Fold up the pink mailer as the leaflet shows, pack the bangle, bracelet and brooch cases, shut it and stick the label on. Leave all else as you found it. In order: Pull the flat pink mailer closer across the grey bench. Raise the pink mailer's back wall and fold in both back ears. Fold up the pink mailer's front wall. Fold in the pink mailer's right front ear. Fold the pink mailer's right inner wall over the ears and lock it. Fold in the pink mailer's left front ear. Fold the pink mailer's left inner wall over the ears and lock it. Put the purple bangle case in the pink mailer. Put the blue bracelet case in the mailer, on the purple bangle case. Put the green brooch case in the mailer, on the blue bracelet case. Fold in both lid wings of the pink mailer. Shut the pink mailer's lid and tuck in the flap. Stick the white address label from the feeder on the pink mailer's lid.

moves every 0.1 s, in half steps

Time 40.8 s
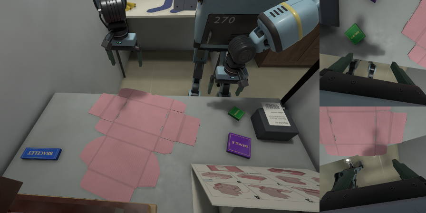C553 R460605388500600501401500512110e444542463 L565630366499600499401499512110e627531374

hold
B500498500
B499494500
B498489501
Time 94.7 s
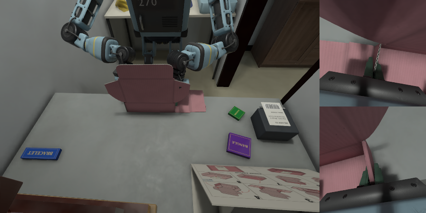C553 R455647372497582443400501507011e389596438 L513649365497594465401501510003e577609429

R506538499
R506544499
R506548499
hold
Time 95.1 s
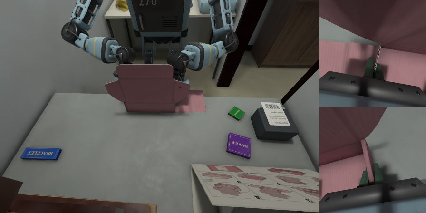C553 R455648372496583444400501508011e389596438 L513649365497594465401501510003e576609429

hold
hold
R505542497
R505540497495502503490 L499508504503502503490
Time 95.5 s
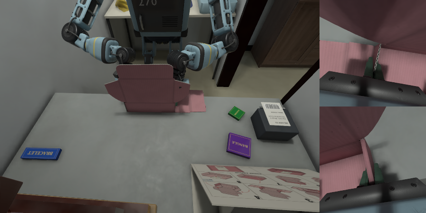C553 R455648372497584445400501508011e389596438 L513649365497594465401501510003e576609429

R503524497493498502500 L499504502
R500506497493494502500 L499498502
R500504497493494502500 L500498500
R498504496493496502500 L500500500502500501500
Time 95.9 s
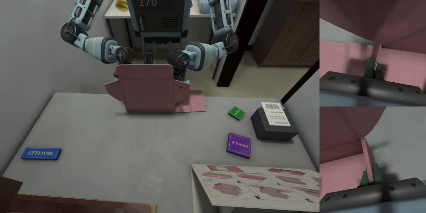C553 R455648372498583444400501505009e388596438 L514649365497594466401500511003e577609429

R498512499
R498518499
R498526499
R498532499
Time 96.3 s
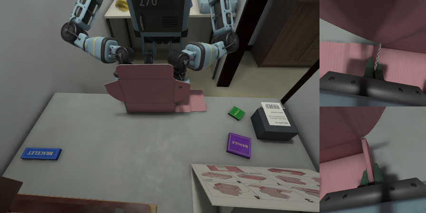C553 R455648372498583444400500504009e388596438 L514649365497594466401501511003e577609428

R498538499
R496542499
R496542499
hold
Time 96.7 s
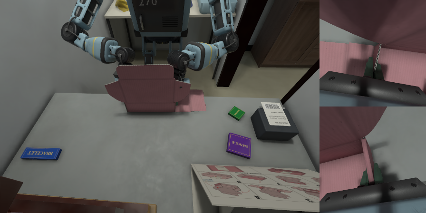C553 R455648372498584445400500503009e389595438 L514649366497594466401501510003e577609429

hold
R496544499493502502505
hold
R497546500493502502505 L495500496
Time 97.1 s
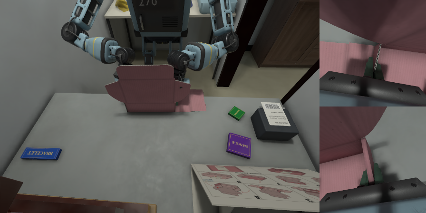C553 R455648372498584445400500503010e389596438 L514649366497594466401501510003e577609429

hold
R497548500
hold
hold
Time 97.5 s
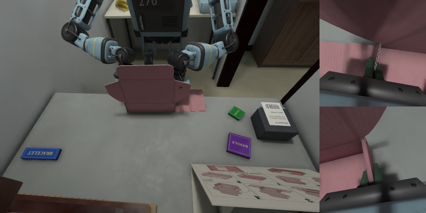C553 R455648372498584445400500504010e389596438 L514649366497594466401501510003e576609429

R497548500
hold
hold
hold
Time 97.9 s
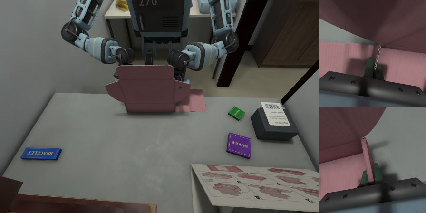C553 R455648372498584445400500504010e389596438 L514649366497594466401501510003e576609429

R494548501492502501508
R494550501
R494552501
hold
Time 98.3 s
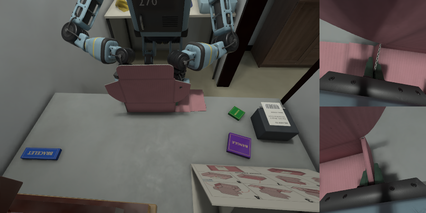C553 R456649372498584446400501504010e389596438 L514649366497594466401501510003e577609429

R493552499
hold
hold
hold
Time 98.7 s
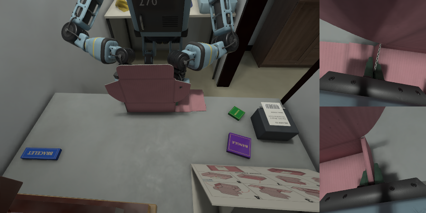C553 R456649372498584446400500504010e389596438 L514649366497594466401501510003e577609429

hold
hold
hold
hold
